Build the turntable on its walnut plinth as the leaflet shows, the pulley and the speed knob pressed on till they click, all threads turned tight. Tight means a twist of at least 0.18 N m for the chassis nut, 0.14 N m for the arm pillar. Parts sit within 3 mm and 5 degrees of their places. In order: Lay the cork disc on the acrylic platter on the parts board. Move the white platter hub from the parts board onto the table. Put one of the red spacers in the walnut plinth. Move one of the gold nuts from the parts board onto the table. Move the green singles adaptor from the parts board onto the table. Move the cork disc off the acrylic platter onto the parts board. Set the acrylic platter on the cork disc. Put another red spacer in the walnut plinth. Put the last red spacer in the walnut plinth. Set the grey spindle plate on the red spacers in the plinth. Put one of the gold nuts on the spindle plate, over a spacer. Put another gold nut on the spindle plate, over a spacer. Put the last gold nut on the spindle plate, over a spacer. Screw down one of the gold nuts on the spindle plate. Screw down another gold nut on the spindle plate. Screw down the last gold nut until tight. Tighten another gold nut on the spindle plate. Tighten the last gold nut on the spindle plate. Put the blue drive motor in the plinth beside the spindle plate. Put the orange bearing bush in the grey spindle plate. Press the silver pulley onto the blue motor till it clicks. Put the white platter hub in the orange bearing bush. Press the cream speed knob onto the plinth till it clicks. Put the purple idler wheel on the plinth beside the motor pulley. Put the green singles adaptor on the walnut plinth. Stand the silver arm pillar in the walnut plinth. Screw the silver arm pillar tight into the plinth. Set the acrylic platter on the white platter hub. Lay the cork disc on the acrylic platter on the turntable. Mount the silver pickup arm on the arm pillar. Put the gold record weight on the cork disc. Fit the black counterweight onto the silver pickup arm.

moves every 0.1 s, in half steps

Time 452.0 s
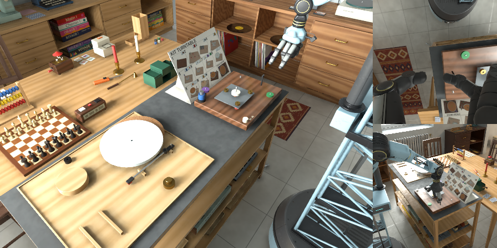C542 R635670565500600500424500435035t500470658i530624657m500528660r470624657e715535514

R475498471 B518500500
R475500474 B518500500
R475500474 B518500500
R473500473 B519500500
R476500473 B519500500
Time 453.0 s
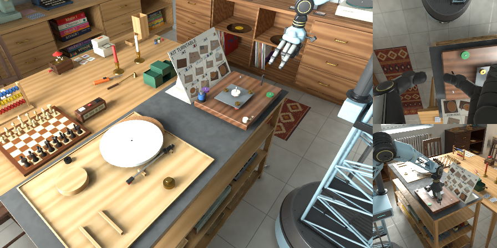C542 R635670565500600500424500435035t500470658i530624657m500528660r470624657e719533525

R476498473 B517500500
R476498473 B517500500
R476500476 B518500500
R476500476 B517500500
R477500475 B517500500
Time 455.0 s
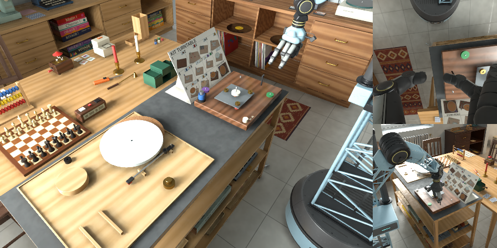C542 R634670565501600500424500435035t500470658i530624657m500528660r470624657e726531544

R484500477 B513500500
R484500477 B513500500
R487498477 B512500500
R488498479e483516514 B512500500
R487500480 B512500500
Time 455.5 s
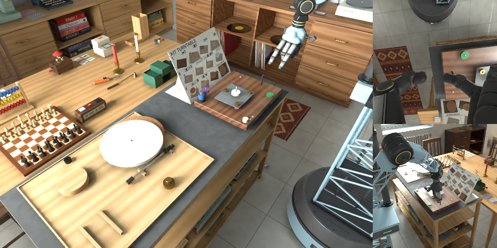C542 R634670565501600500424500435035t500470658i530624657m500528660r470624657e728530548

R485500481 B512500500
R487500480 B512500500
R487500480 B511500500
R489498483 B510500500
R489498483 B510500499
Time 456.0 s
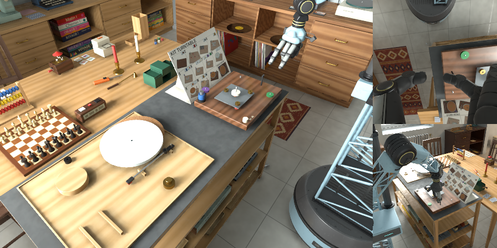C542 R634670565501600500424500435035t500470658i530624657m500528660r470624657e729530551

R489500483 B510500499
R490500485 B510500500
R489500483 B509500500
R489498483 B509500500
R490500485 B509500500
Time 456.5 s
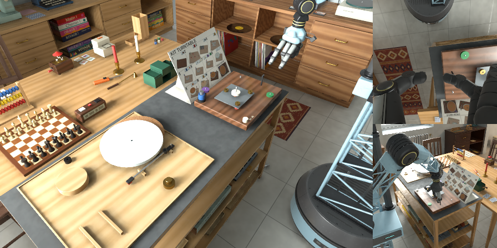C542 R634670565501600500424500435035t500470658i530624657m500528660r470624657e730530553

R493500488 B508500500
R493500488 B507500500
R492498486 B507500500
R493498488 B507500500
R493500491 B507500500
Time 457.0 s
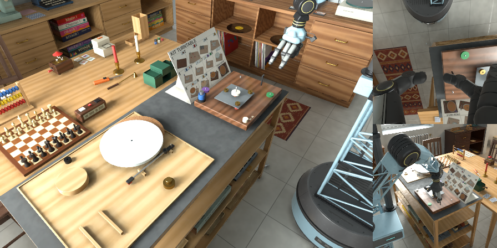C542 R635670565501600500424500435035t500470658i530624657m500528660r470624657e731530555

R493500491 B506500500
R494500489 B506500500
R494500489 B506500500
R495500491 B505500500
R495500491 B504500500
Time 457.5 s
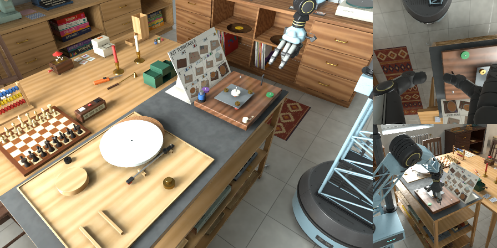C542 R635670565501600500424500435035t500470658i530624657m500528660r470624657e731530557

R495500491 B504500500
R498498494 B504500500
R499500496 B503500500
R498500494 B503500500
R498500494
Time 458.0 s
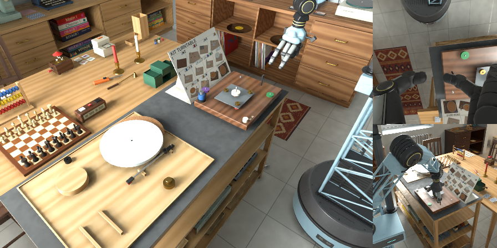C542 R634670565501600500424500435035t500470658i530624657m500528660r470624657e731531558

B502500500
R500500497
R501500494
B501500500
hold
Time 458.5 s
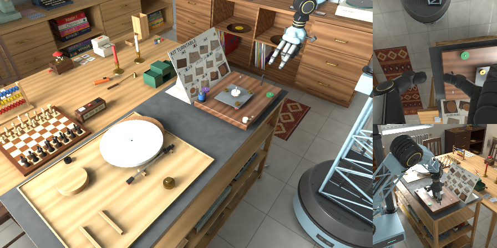C542 R635670565501600500424500435035t500470658i530624657m500528660r470624657e732530558

hold
hold
hold
hold
R510502503500496500500
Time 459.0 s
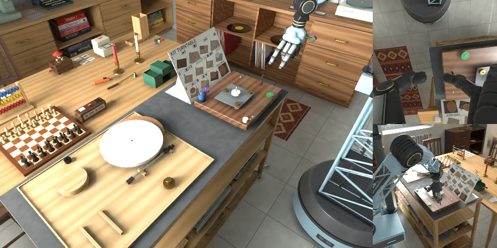C542 R635670565501600500424500435035t500470658i530624657m500528660r470624657e732530558

R540500522501480502500
R573496544502464503500
R592492555501456504500e556500522
R592494555501456504500e546494507
R588496553502456503500e544498511
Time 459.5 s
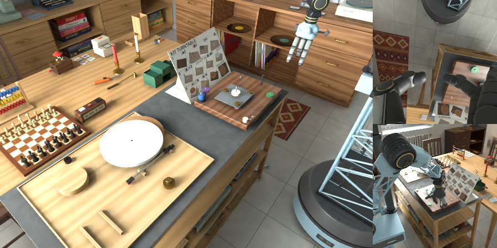C542 R654669577497600501451499413035t500470658i530624657m500528660r470624657e746526557

R589500555502456503500e552514530
R590504556501456504500
R590520556500452503500
R591542558501448504500
R578574551501452504500
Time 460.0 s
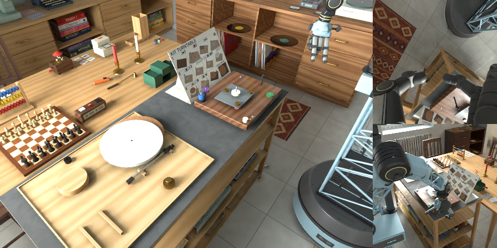C542 R675673591494600500489499401035t500470658i530624657m500528660r470624657e767527563

R554602536501462504500
R525618519500474503500
R507626505501484502500
R495628497501490502500
R487628493501492502500
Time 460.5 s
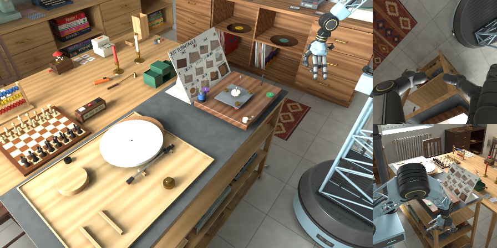C542 R681707596491600496514498401035t500470658i530624657m500528660r470624657e766546582

R487628493500494503500
R487628493500494503500
R487628493500494500500
R485628491500492500500
R485628491501492502500
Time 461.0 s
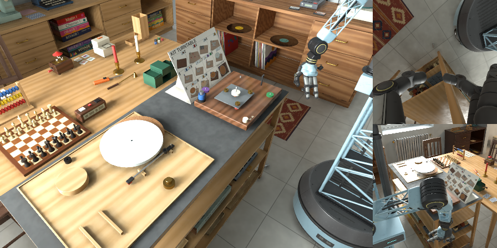C542 R678741594490599493521495402035t500470658i530624657m500528660r470624657e749569596

R487628493501494502500
R487630493501494502500e440630540
R487630493500492503500
R487630493500492503500
R487628493501494502500
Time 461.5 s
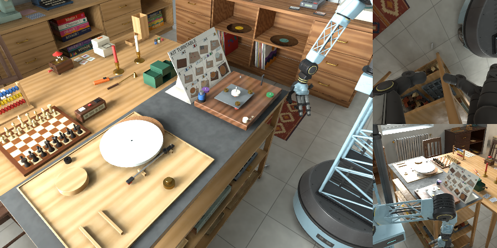C542 R674775593489599491528494404035t500470658i530624657m500528660r470624657e735597604

R488612491501494502500
R492586493
R493568495502498503500
R493564495502496503500e498590507
R496548495
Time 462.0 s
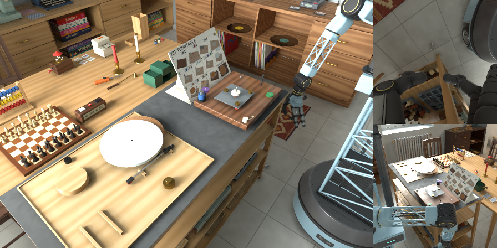C542 R672796592489599490532494406035t500470658i530624657m500528660r470624657e727618606

R500522497
hold
hold
hold
hold
hold
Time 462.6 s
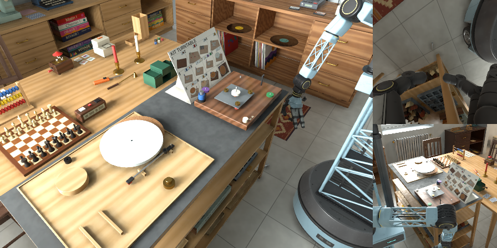C542 R672797592488599490532494405035t500470658i530624657m500528660r470624657e727621605

R502502493
hold
R503502495
hold
hold
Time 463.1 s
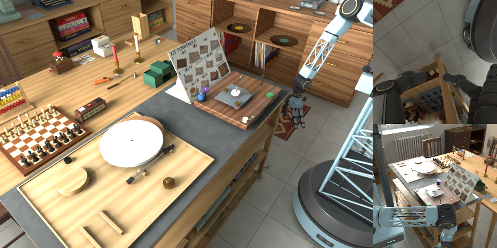C542 R672797592488599490532494405035t500470658i530624657m500528660r470624657e726620605

R502502496
R502506496e515536506
R502512496e515542506
R502518496e514546504
R502524496e512552509
R502530496e515558506
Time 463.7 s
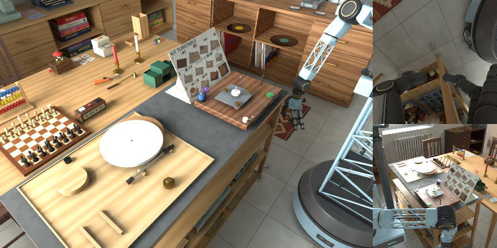C542 R672801592488599490532494405035t500470658i530624657m500528660r470624657e726624605

R503536498e512566506
R502544496e511570504
R502550496e511578504
R502554496e511580504
R502554496e511580504
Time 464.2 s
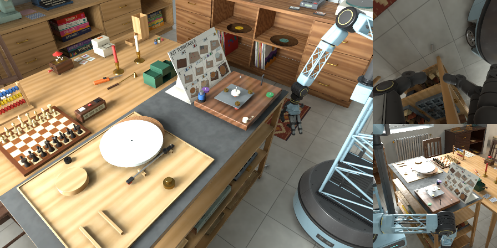C542 R672811592488599490532494405035t500470658i530624657m500528660r470624657e726636605

R502552496e511578504
R502546496e514574504
R502546496e518574506
R502548496e514576504
R503550498e511574504
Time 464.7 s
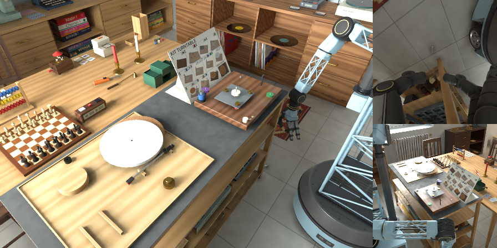C542 R672825592488599490532494405035t500470658i530624657m500528660r470624657e726649605

R502548496e511574504
R502546496e514572504
R502546496e514572504
R502548496e514574504
R502550496e514576504
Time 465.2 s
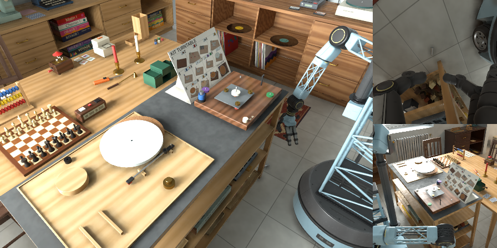C542 R672837592488599490532494405035t500470658i530624657m500528660r470624657e726661605

R503550498e514576504
R503546498e514572504
R502546496e511570504
R502548496e511572504
R502550496e511574504
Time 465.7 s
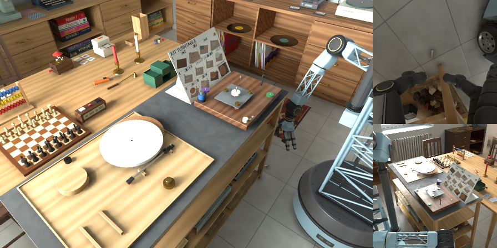C542 R672850592488599490532494405035t500470658i530624657m500528660r470624657e726674605

R503548498e514574504
R500544497e514570504
R500544497e514570504
R502550496e511574504
R503550498e511574504
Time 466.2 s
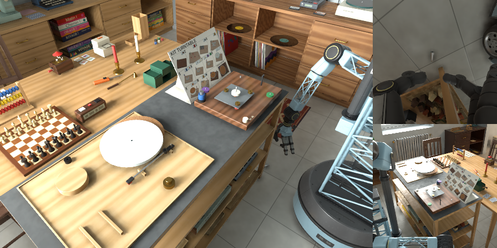C542 R672863592488599490532494405035t500470658i530624657m500528660r470624657e726686605

R502548496e511572504
R500544497e514570504
R502548496e511572504
R503548498e511572504
R502548496e511572504
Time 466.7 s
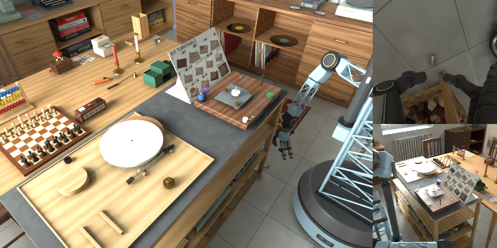C542 R672875592488599490532494405035t500470658i530624657m500528660r470624657e726699605

R502548499e511572504
R500548497e511572504
R500548497e511572504
R502548496e511572504
R503546498e511570504
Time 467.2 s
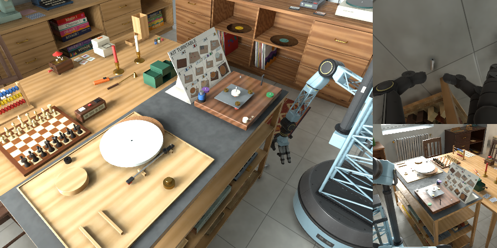C542 R672888592488599490532494405035t500470658i530624657m500528660r470624657e726711605

R502542499e514566504
R502534499e514560504
R500528497e511552504
R500520497e508546504
R502516496e512540509
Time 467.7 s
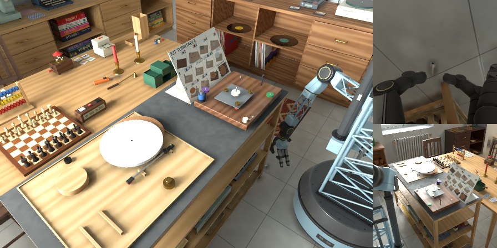C542 R672896592488599490532495405035t500470658i530624657m500528660r470624657e726720605

hold
hold
hold
hold
R480524490502502499500t500502500m500498500
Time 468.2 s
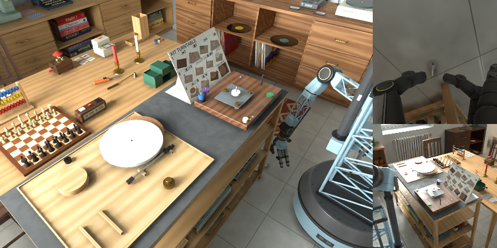C542 R672897592488599490532494405035t500470658i530624657m500528660r470624657e727721605

R459544487502502496500t500501499m500497499r500499501
R448554482502502496500t500501500m500499500r500501500
R452552484503502498500t500501499m500498499r500500501
R460554485503502498500t500501500m500501500
R470556488503502498500m500501500r500499501
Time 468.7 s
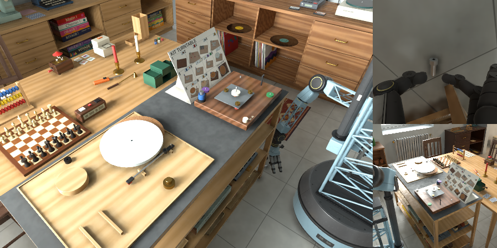C542 R660911589492599492530494405031t500471658i530624657m500526660r470624658e716735601

R482554494m500501500r500501499
R493550498r500502498
R500532500r500501499
Rr500501498
R502500499r500502498
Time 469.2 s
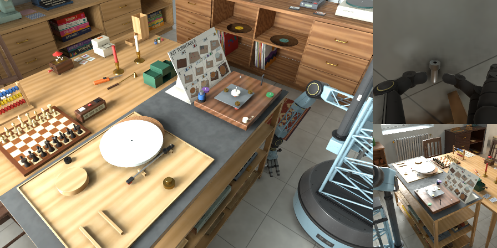C542 R658920588492599492530495405031t500472658i530624657m500526660r470622659e713744599

Rr500503497
R500504497r500503497
R499518498r500504496
R500534497
R502536496
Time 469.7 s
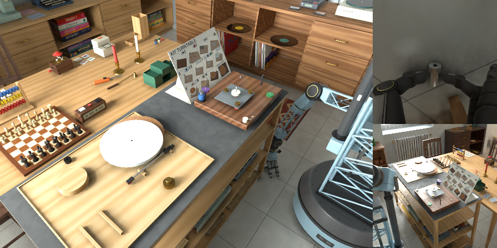C542 R658924588492599492530495405031t500472658i530624657m500526660r470621660e713748598

R500526497
hold
hold
R502506496t500499502
hold
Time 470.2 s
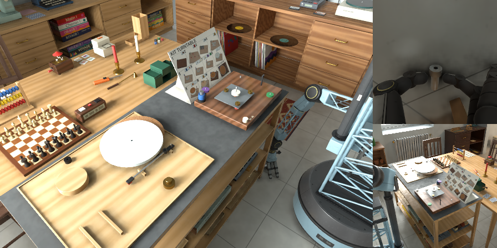C542 R658926588492599493530496405030t500473656i530624657m500526660r470621660e712750597

Rt500500502m500499501r500503497
Rt500503501m500495500
hold
Rt500503501m500495500
Rt500503501m500495500
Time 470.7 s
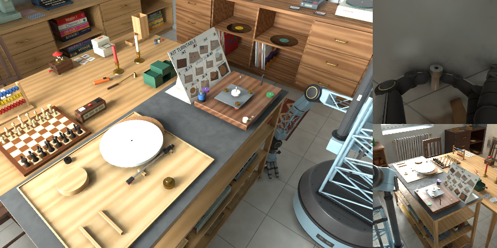C542 R657926588492599493530496405023t500475657i530624657m500521660r470620661e712750597

hold
Rt500503501m500495500
Rm500495500
Rt500503501m500495500
Rt500498501m500500501
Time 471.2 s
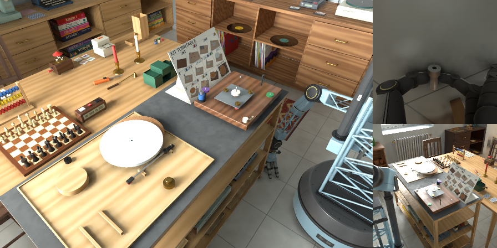C542 R657926588492599493530496405015t500478657i530624657m500516660r470620661e712750597

Rt500501500i500499501m500497498r500503497
Rt500503499i500496504m500494497r500499500
Rt500505499i500491507m500492496r500496504
Ri500491507r500494505
Rt500505499i500492506m500491496r500494504
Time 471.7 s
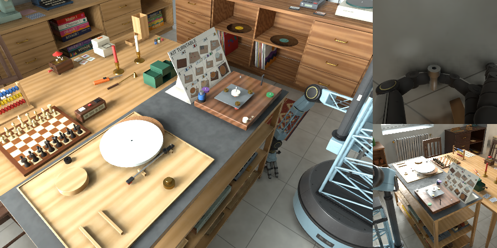C542 R657926588492599493530495405013t500478656i530618663m500515659r470614666e712750597

Rt500505499i500492506r500494504
Rr500495504
Ri500492506r500493504
R502504499
R502502499
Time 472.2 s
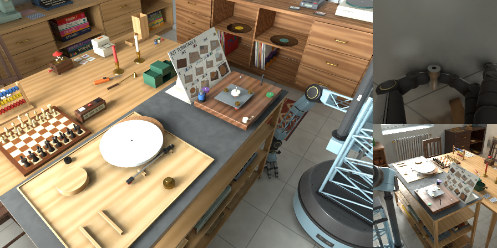C542 R658926588492599492530494405013t500478657i530615665m500514660r470607670e713751598

R502498499i500492506r500493504
R502494499
R500488500t500506498i500493505r500493504
R500484500
R500478500
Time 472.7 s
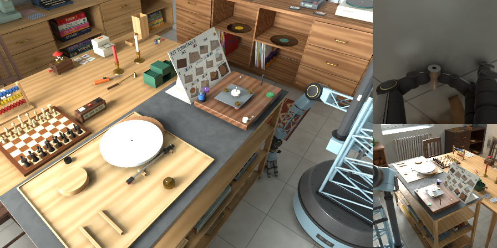C542 R658923588492599492530495405012t500479657i530608670m500515660r470600675e713748598

R502474499
R500468497
R500468497e517496509
R500478500
hold
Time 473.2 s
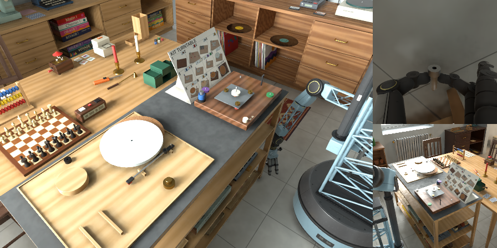C542 R658916588492599492530495405012t500479657i530608671m500515660r470599675e713741599

R500500497
hold
hold
Re500516497
Re489512493
Re481508489
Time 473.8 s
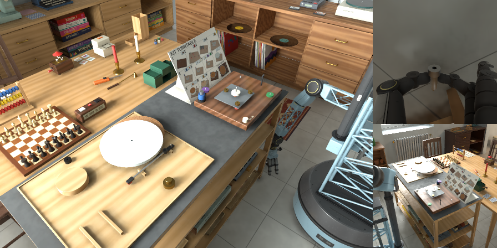C542 R657916588492599492530495405012t500479657i530608671m500515660r470599675e710740598

R502496499e485504491
R508472504e502492503
R516448510e521470514
R526426513
R534416511
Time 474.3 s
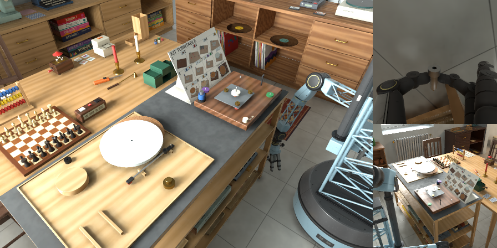C542 R661904590492599493530495405012t500479657i530608671m500515660r470599675e708727597

R543412512
R543410509
R542408508
R537406509
R533404507
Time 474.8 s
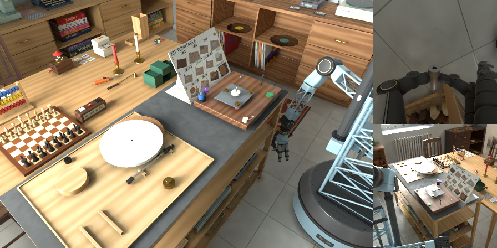C542 R672879593491599493530496405012t500479657i530608671m500515660r470599675e718702599

R528402506e567438511
R519398505e554434501
R511398501e541430491
R507398499499500498500e529430482
R500396497e521428476
